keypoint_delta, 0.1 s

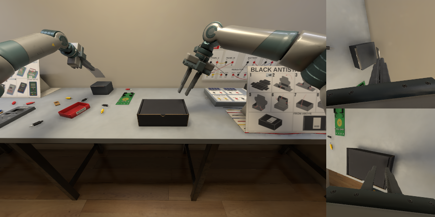R 104 223 517, -38 93 0, 93 38 0, 30. L -484 165 774, -1 64 77, -1 -77 64, 0. Base. Head 0 32. Camera 363, 0 53 85, 100 0 0

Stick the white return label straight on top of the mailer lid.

R500500500500500500500500500 L522500487500499499500499499 B500500500
